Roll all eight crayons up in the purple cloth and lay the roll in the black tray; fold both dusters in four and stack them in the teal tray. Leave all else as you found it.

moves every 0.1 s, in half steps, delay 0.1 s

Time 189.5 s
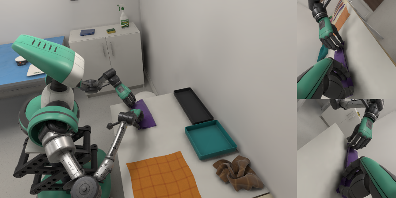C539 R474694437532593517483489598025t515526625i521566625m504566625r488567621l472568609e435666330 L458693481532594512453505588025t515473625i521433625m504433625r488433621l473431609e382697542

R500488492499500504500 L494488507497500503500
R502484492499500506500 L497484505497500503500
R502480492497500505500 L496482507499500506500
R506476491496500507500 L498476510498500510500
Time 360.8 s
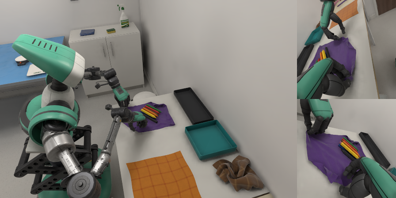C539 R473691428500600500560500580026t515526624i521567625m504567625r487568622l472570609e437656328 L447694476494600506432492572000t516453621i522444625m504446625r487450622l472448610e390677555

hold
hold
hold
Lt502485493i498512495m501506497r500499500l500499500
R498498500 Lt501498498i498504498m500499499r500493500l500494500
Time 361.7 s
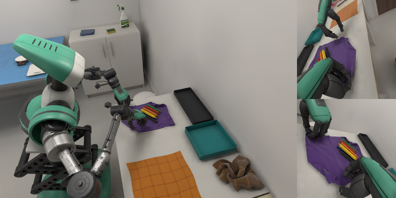C539 R473687428500600500560500580026t515526624i521568625m504567625r487568622l472570609e437655328 L447694476494600506432492572009t515463623i521439625m504439625r487439622l472437610e390677555

Lt500503500i500499500m500499500
hold
Lt500499500
L500502500
hold
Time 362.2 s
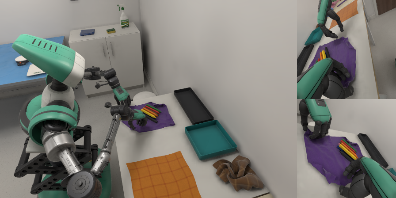C539 R473687428500600500560500580026t515526624i521568625m504567625r487568622l472570609e437655328 L447694476494600506432492572023t515472624i521435625m504434625r487434622l473432610e390677555

hold
hold
L500494500
L500484500
L502474500
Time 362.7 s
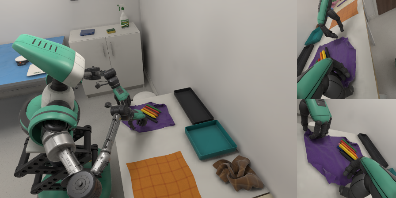C539 R473687428500600500560500580026t515526624i521568625m504567625r487568622l472570609e437655328 L447694476494600506432492572022t515472625i521435625m504434625r487434622l473432610e390677555

L508468502
L518464502
L532466503498502500500
L546472505497508497500
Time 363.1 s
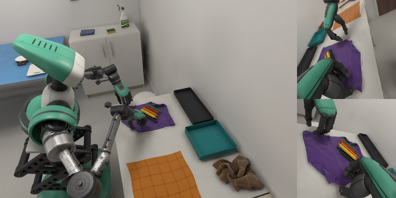C539 R473687428500600500560500580026t515526624i521568625m504567625r487568622l472570609e437655328 L450687476495600506432492573022t515472625i521435625m504434625r487434622l473432610e394676554

L560478506495514495500
L572482507493516494500
L578486508493516494500
L579490506495514495500
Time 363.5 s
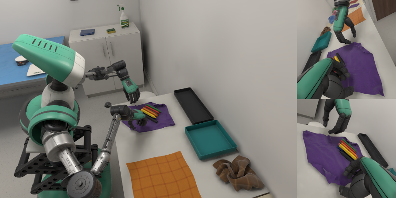C539 R473687428500600500560500580026t515526624i521568625m504567625r487568622l472570609e437655328 L464682477498600502439497580022t515472625i521435625m504434625r487434622l473432610e401675550

L579494504495514495500
L580498502497516497500
L580502500497516497500
L582506501497514497500
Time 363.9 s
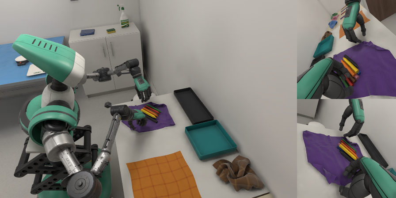C539 R473687428500600500560500580026t515526624i521568625m504567625r487568622l472570609e437655328 L480681478500600499448501585022t515472625i521435625m504434625r487434622l473432610e411675544

L580510500499514498500
L574512499499514498500
L566518497499512498500
L556524499
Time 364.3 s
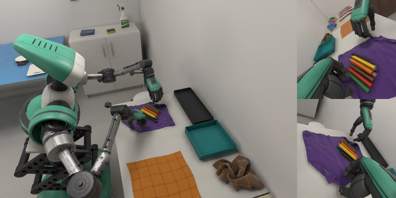C539 R473687428500600500560500580026t515526624i521568625m504567625r487568622l472570609e437655328 L497683478500600497458503591022t515472625i521435625m504434625r487434622l473432610e421672534

L539528501
L522530501
L510524500
L504512501
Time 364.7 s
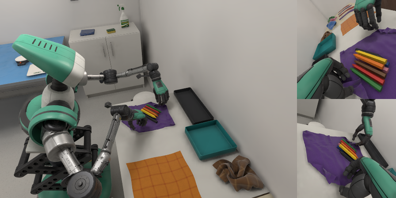C539 R473687428500600500560500580026t515526624i521568625m504567625r487568622l472570609e437655328 L507689478501600496460504592022t515472625i521435625m504434625r487434622l473432610e426671529

L500502500
hold
hold
L499500498t500499500i500501500m500501500r500504500l500503500
L497502493t500492498i500503499m500502499
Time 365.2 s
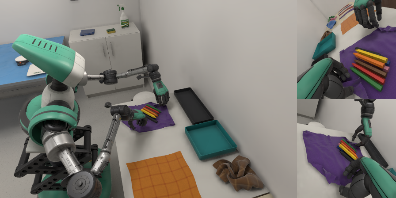C539 R473687428500600500560500580026t515526624i521568625m504567625r487568622l472570609e437655328 L507690478501600497460504592022t515472625i521435625m504435625r487434622l473432610e425671529

L498502491t500497500i500501500m500502500r500502500
L497504493t500495499i500501500m500501500r500501500
L499508496t501488496i500506499m500503499
L499514498t500501500i500502500m500502500
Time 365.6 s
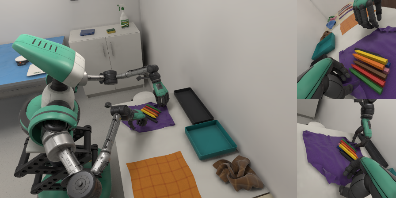C539 R473687428500600500560500580026t515526624i521568625m504567625r487568622l472570609e437655328 L507691477501600497460504592016t515467624i521436625m504436625r487437622l473435610e425672528

L498516500t500495499i500502500m500502500r500503500l500504500
L500516500t499508502i500498501m500500501r500500499l500500499
Lr500499500l500499500
Ll500498500
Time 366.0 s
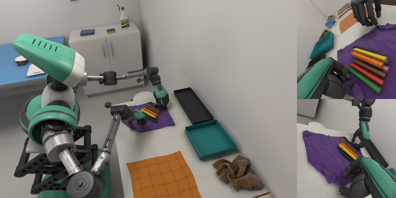C539 R473687428500600500560500580026t515526624i521568625m504567625r487568622l472570609e437655328 L507694476501600497460504592009t515463623i521439625m504439625r487439622l473438609e425673528

Lt500502501
hold
Lt500498500i500502500m500503500r500503500l500503500
Lt501496499m500501499r500506500l500506500
Lt501488496i500506498m500504498r500506500l500506500
